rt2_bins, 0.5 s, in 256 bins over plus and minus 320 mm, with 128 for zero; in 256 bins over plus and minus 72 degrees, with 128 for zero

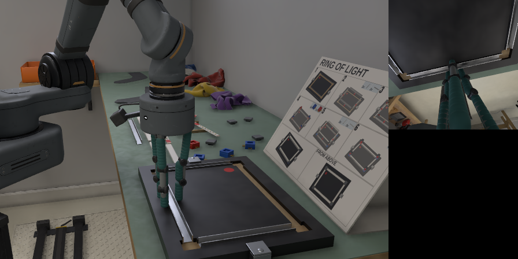R 135 -372 35, 1 2 -100, -26 -97 -2, 27. Base. Camera -425 -749 381, 83 47 -30, 50 -87 0

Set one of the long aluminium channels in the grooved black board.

0 128 128 128 128 128 128 182 128 128 128
